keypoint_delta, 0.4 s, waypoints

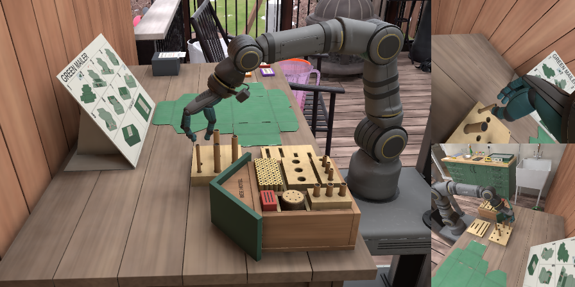R -51 427 800, 1 100 1, -100 1 -1, 18, tips 13 24 105, 18 54 105, 3 55 106. Base. Camera 1400, -2 49 87, 100 3 0

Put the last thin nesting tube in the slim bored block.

R494533504502501499493501499t500500500i500500500m500500500
